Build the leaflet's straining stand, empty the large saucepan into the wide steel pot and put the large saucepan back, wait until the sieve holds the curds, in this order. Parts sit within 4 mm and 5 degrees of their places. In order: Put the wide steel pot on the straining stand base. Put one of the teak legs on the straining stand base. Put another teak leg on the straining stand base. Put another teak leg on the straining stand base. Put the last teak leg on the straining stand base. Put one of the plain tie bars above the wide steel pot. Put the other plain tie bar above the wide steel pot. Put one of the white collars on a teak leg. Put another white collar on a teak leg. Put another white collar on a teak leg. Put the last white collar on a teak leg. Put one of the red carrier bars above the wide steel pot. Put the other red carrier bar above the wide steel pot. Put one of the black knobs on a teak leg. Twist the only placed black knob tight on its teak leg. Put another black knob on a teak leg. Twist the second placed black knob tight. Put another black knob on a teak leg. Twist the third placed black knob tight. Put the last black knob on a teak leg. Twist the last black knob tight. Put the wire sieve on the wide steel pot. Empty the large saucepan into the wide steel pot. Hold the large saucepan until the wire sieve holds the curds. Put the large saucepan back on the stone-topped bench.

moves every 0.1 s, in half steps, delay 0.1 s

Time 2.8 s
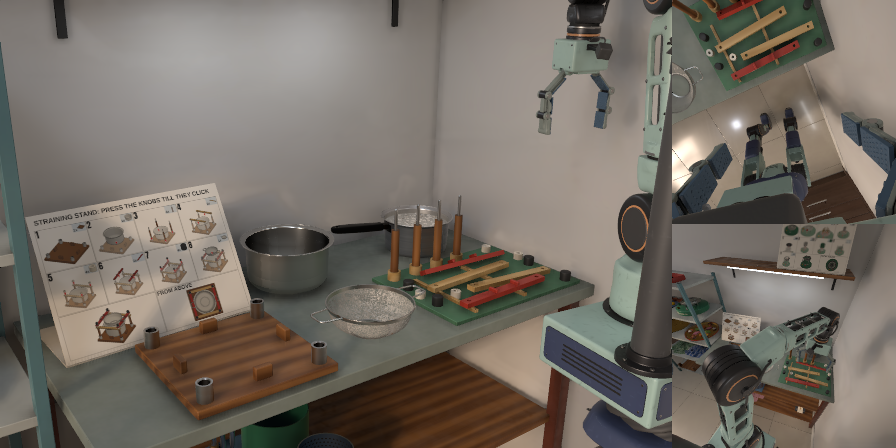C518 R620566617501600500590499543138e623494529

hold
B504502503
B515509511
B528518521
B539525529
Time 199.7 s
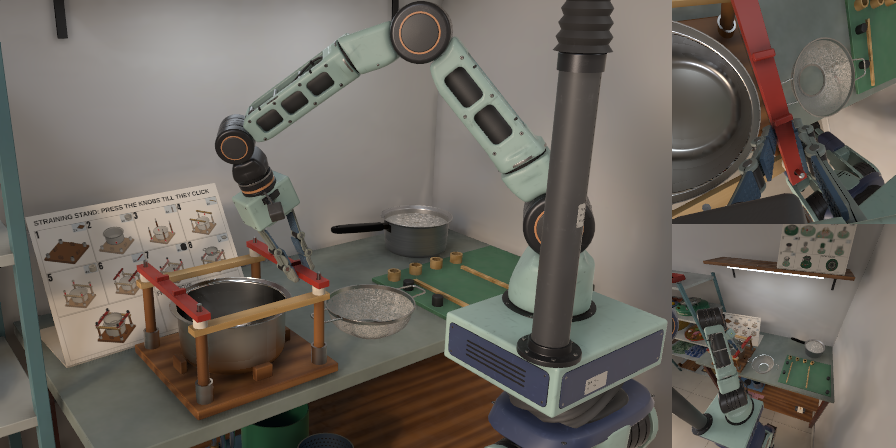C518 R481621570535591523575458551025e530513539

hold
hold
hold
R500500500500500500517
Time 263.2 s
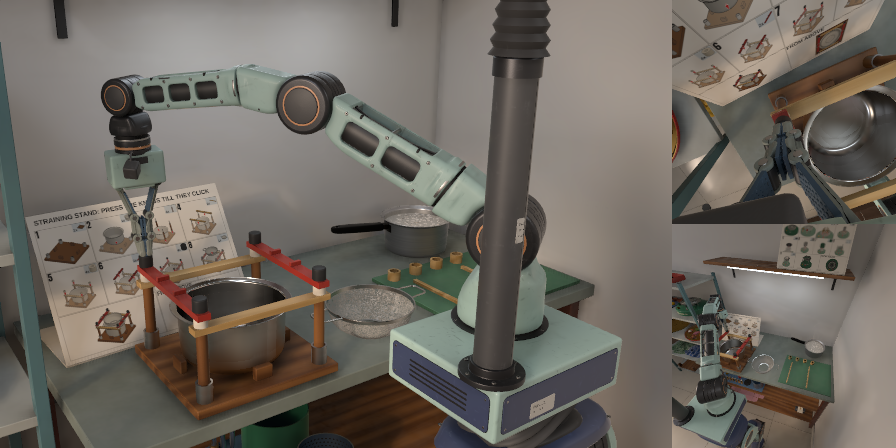C518 R409613574503600500590497544000e488540539

R500524500
R502530501
R502534501
R499538502
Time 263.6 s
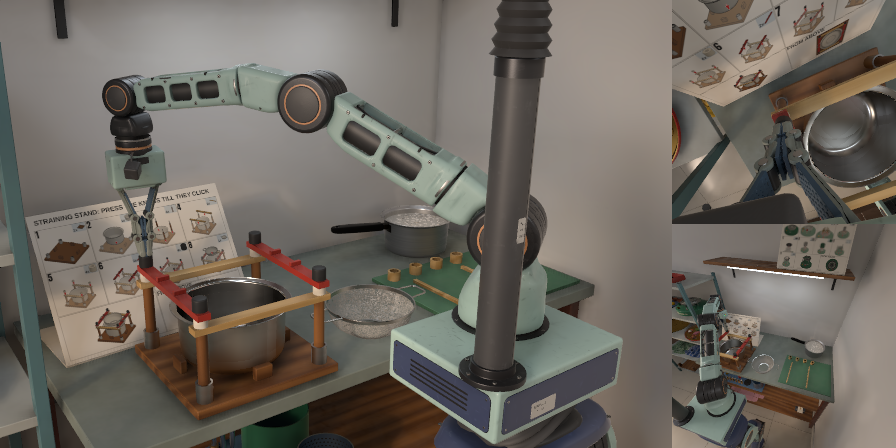C518 R409613574502600501590498544000e488539539

R499542502
R500548500
R502552501
R502554501
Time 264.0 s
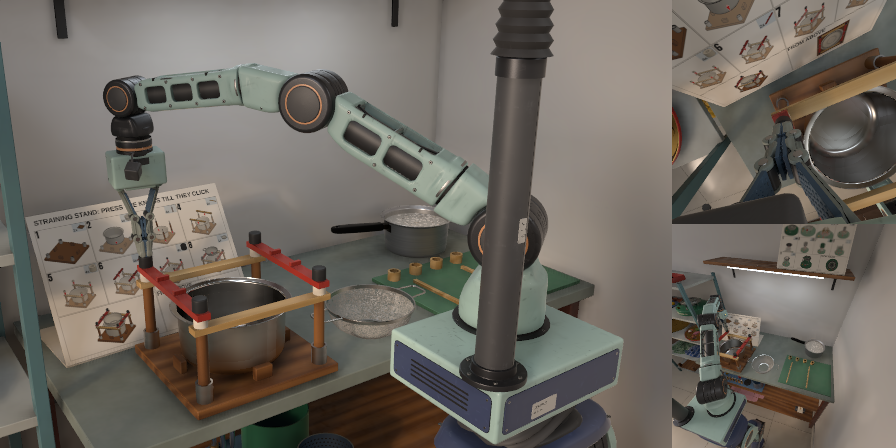C518 R409613574501600501590498544000e488539539

R494506504498500499500
hold
hold
hold
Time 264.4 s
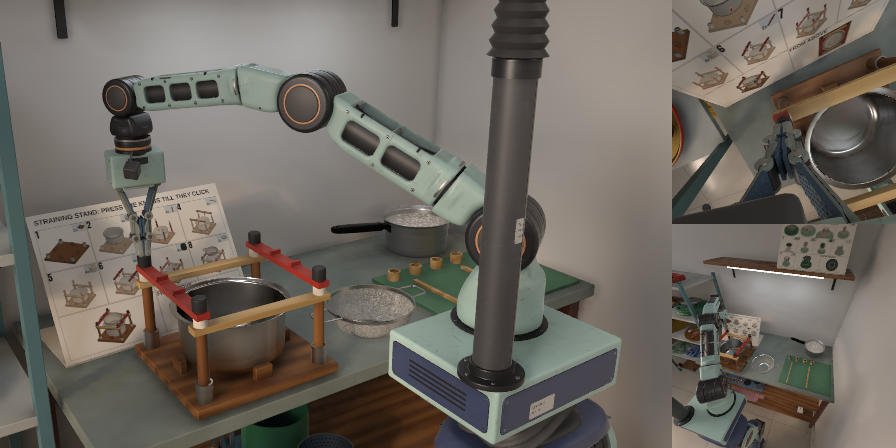C518 R408613574501600500590499544000e488539539

hold
R498506499501500498500
R500500500
R500484500
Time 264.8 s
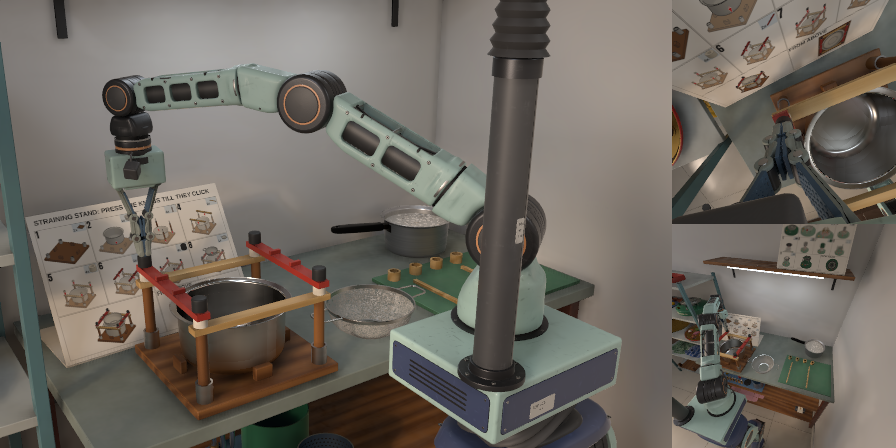C518 R408613574502600501590498544000e488540539

R508462506499496502507
R527444513497486501507
R548446524496476500509
R562468533495468502500
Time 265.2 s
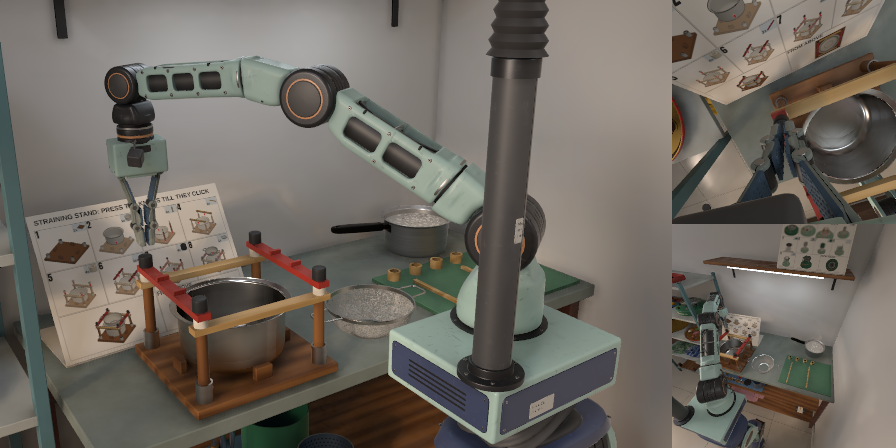C518 R411606575501600500588499548004e490536540

R568488538495466502500
R573500538493464501500
R573508538493462501505
R572512540493462501500
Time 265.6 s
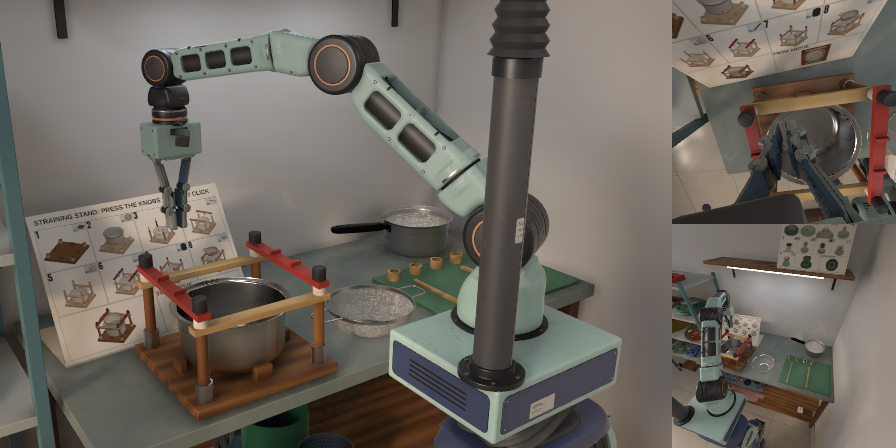C518 R425602583500600496573502568008e502524544

R572512540494464499500
R571512537494464499500
R573512538493464501505
R573512538493462501500
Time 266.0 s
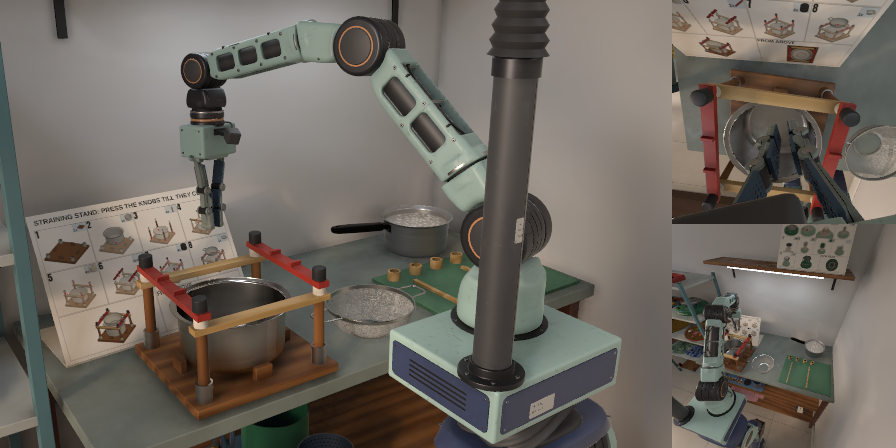C518 R441605591501600492552506585013e512519549

R573512538495462502500
R570512539495464502500
R573512538493464501505
R573514538494462499500
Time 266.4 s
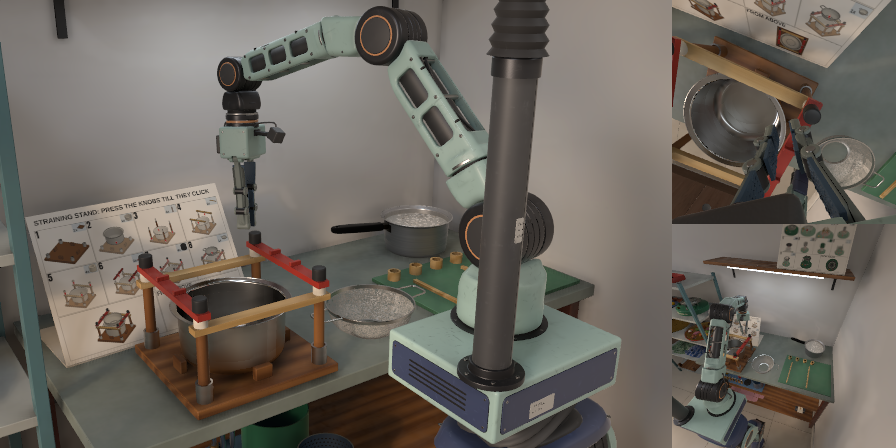C518 R457607599502599488526511596018e521516553

R573514538494462499500
R571512537493464501500
R572512540495464502505
R572512540495462502500
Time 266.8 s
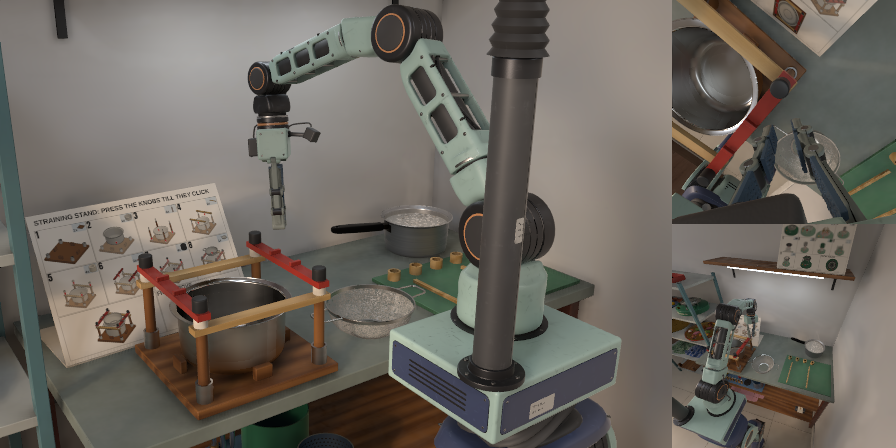C518 R472610607506598484498516599023e527515558

R573514538494462499503
R573520538494464499500
R571532537495464502500
R571548537495464502500
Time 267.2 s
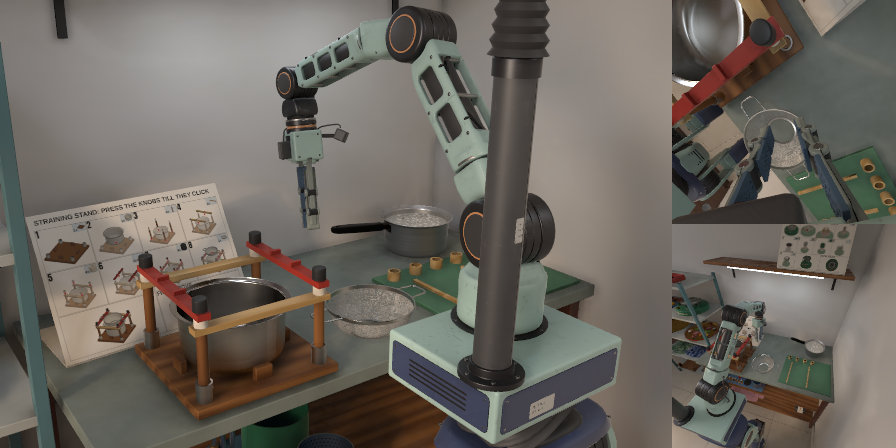C518 R488613615510598481471521594031e534516563

R564566534496468500503
R549586527496476500500
R531594518498484499500
R515590510500492500500
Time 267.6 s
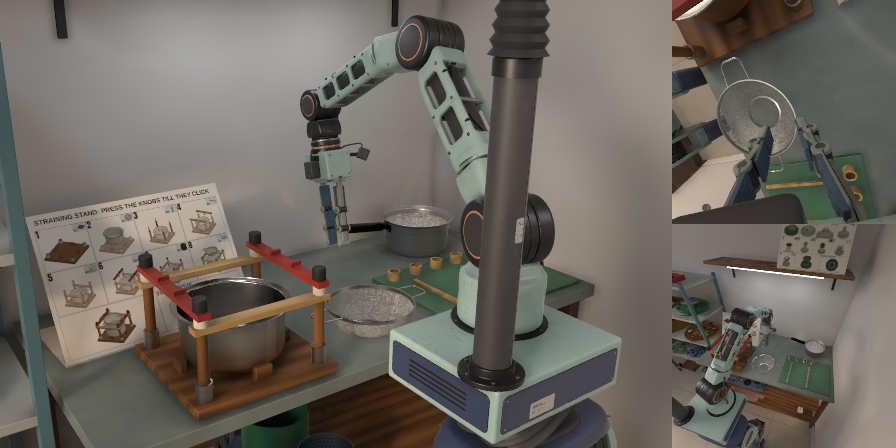C518 R502627622513597480450524583034e538521571

R505576503500496500500
R502554501
R500534500
hold
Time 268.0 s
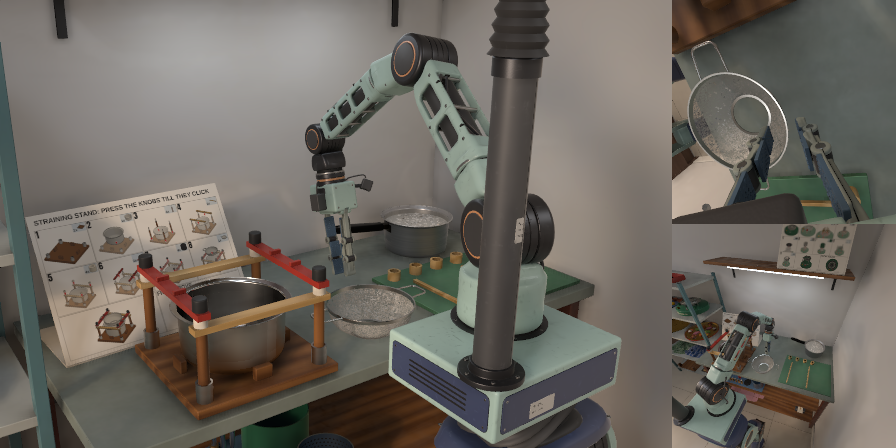C518 R504644623514597479447525581034e536529577

R500502500
hold
hold
R503508495
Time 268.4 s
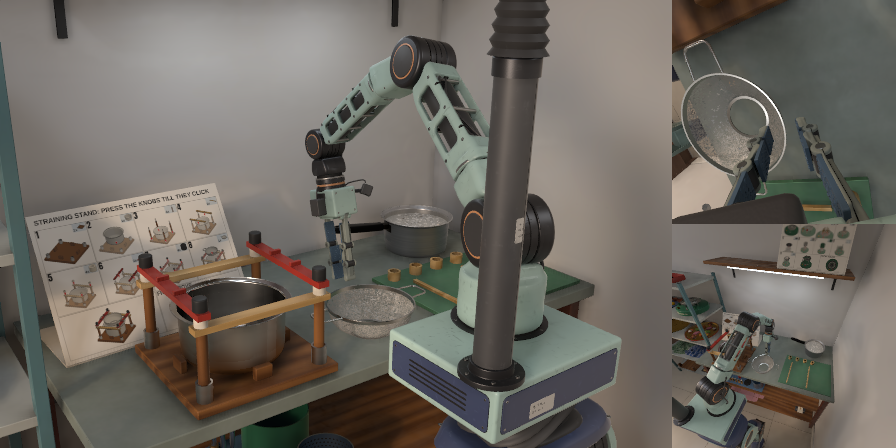C518 R504645623514597480447525581034e536529577

R504520491502500501500
R505528489
R505532489
R505530494
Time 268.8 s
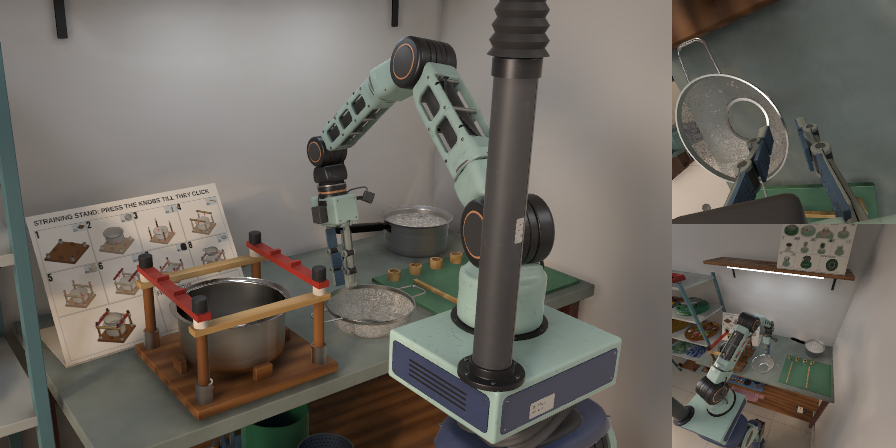C518 R505650621513597481447524581034e536529577

R504522496
R501510498
hold
R500500500
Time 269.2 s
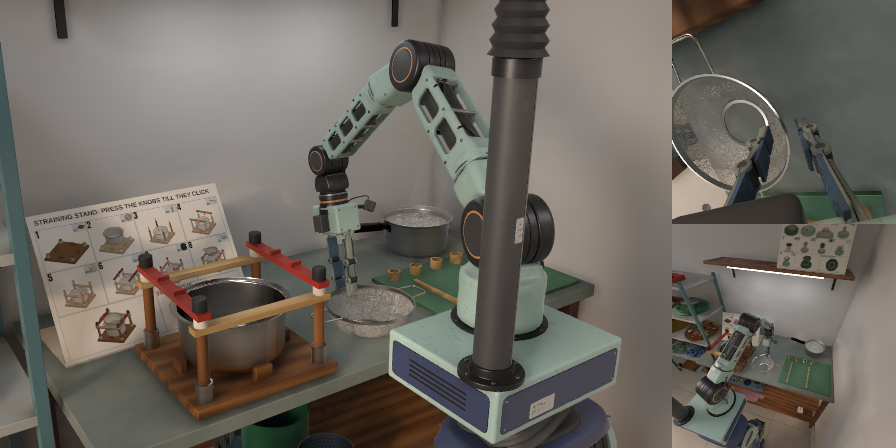C518 R505654620514597481447524581034e536531578

R500500500500500500466
R500500500
hold
hold
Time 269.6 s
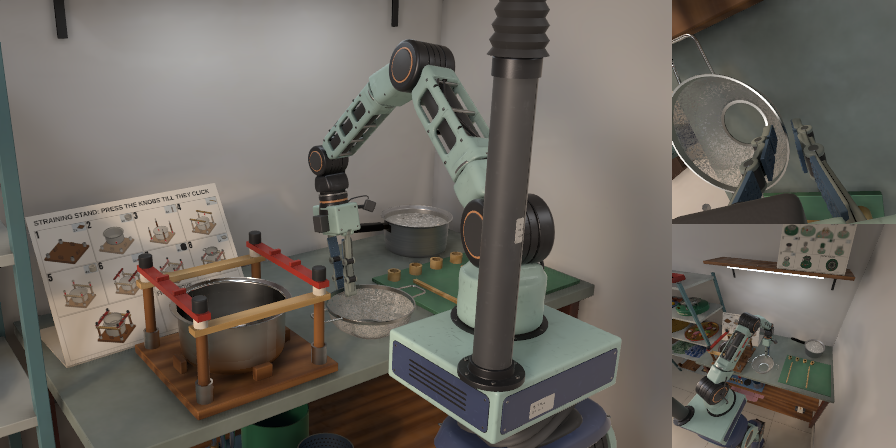C518 R505654620514597481447524581017e536531578

hold
hold
hold
hold
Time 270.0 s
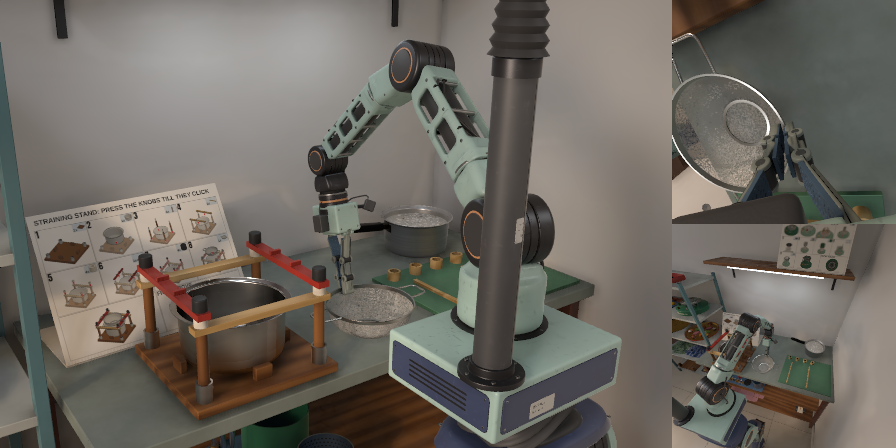C518 R505653620514597480447524581002e536531578

hold
hold
R500488500
R500472500
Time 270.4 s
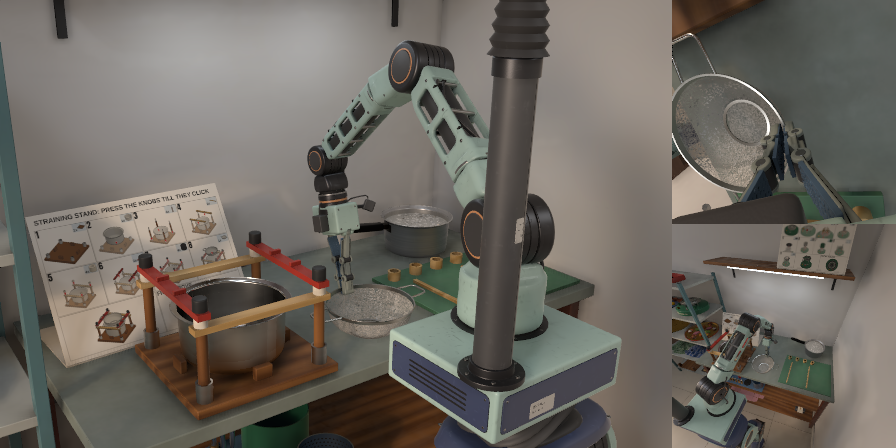C518 R505653620514597480447525581002e535531578

R500452500
R500434500
R498416499
R499402497
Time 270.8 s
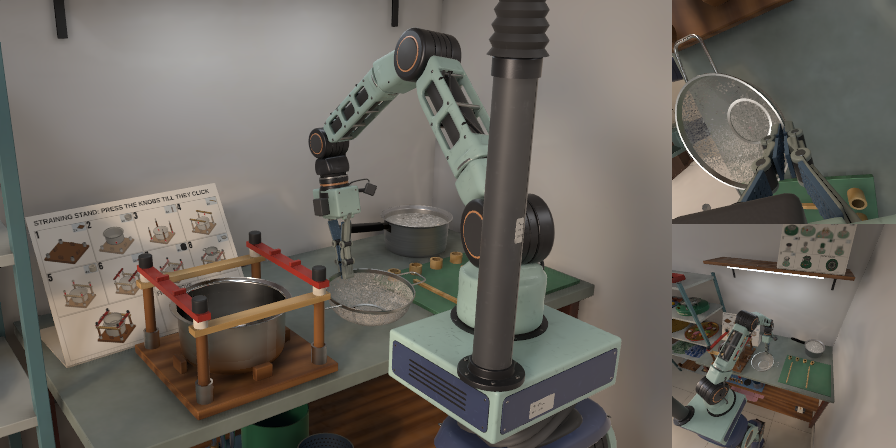C518 R505642621513597481447523581002e538526575

R499396497
R498394499
R493394496
R485396490
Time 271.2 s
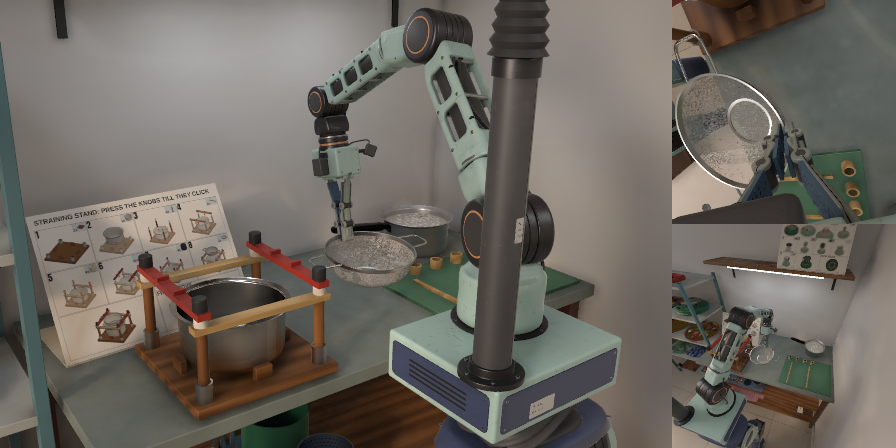C518 R505619620513597481447523581002e540517567

R467404481
R449416473498498499500
R433434465
R421448457
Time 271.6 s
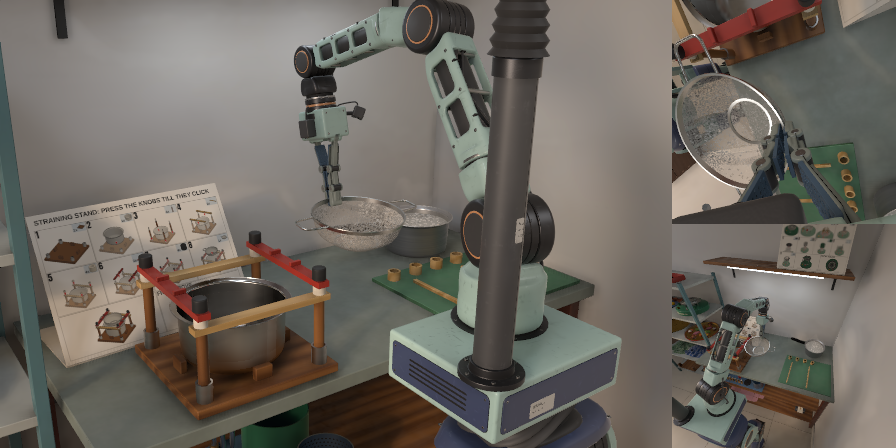C518 R497600616514597481446523581002e540513561

R412464452
R409474450
R409478450498500499500
R408478452
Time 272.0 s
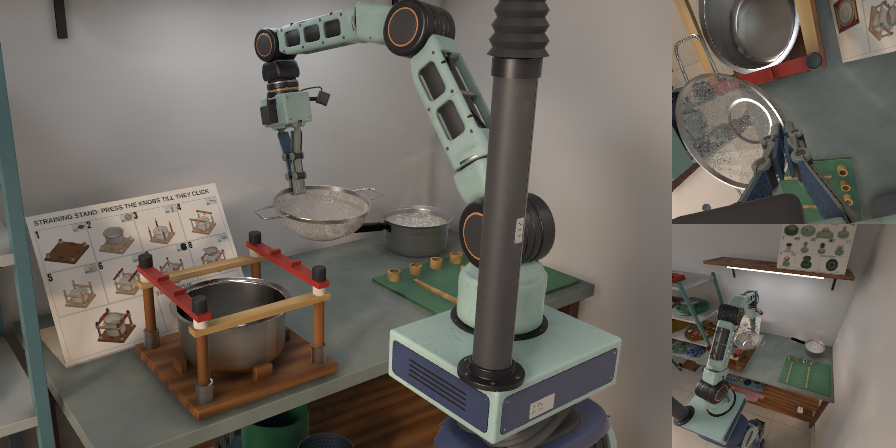C518 R477592606514597481446524581002e532514559

R408480452498498499500
R409480450
R409484450
R410492451
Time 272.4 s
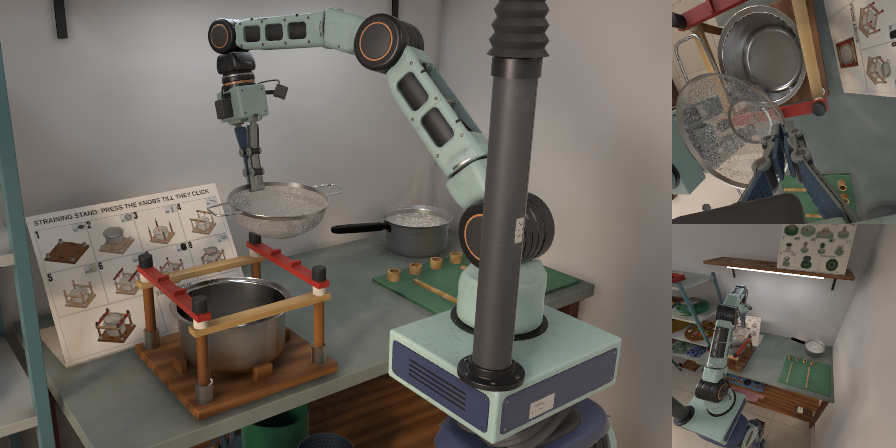C518 R457587596515597481446524580002e519520558

R413518455
R424546460
R447572472498500499500
R470584485
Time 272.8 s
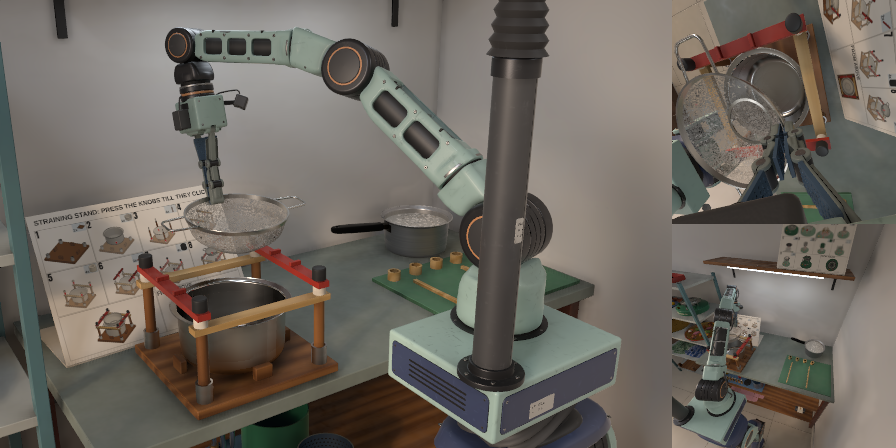C518 R439594586515597480446525580002e506529556

R489580495
R498566499
R502548501
R502532501
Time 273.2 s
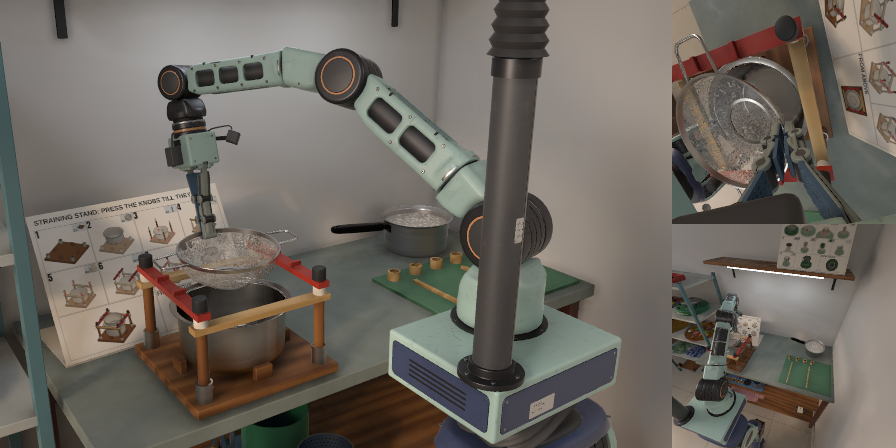C518 R437610585515597480446525580002e503533557

R500514500
hold
R500498500
hold
R500500500
R501506498496500498500
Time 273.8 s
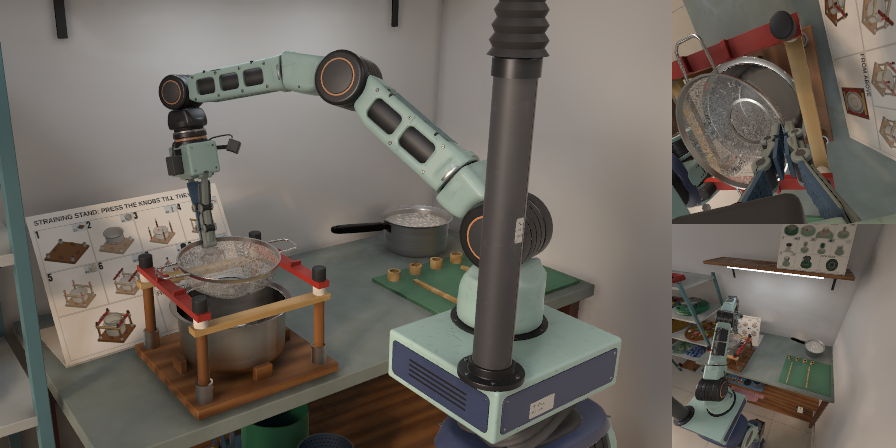C518 R437613585515597480446525580002e503534558

R501514498494500495500
R503522499492500494500
R503526499492500494500
R503522499495500497500
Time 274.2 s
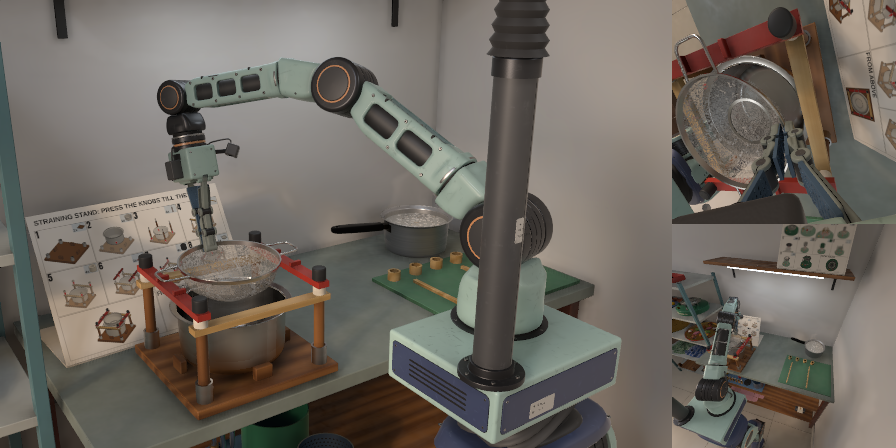C518 R437616585517596477447529579002e501538559

R501518498
R500508500498500499500
R500502500
hold
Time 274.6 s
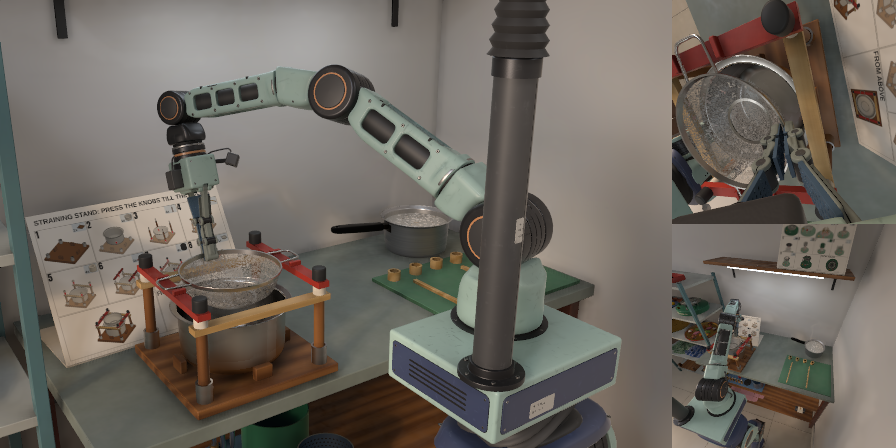C518 R437620585519595475447531579002e500541560

hold
hold
hold
R501502498
R501506498
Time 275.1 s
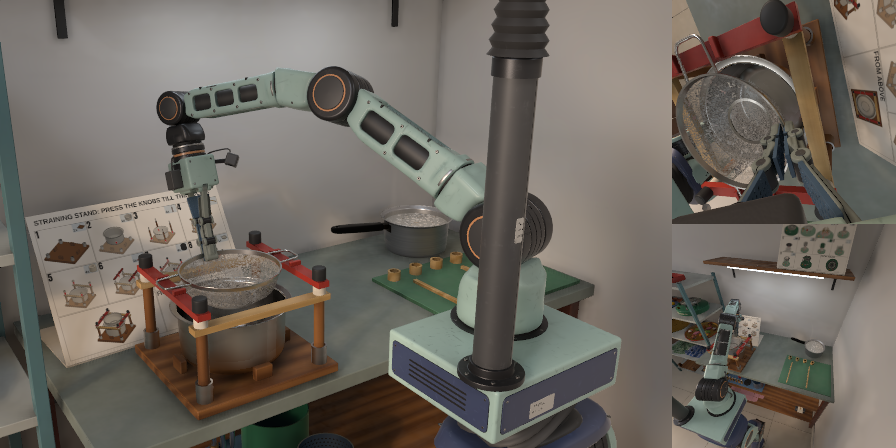C518 R437620585519595474447532579002e500541560

R501508498
R503510499
R502508501
hold
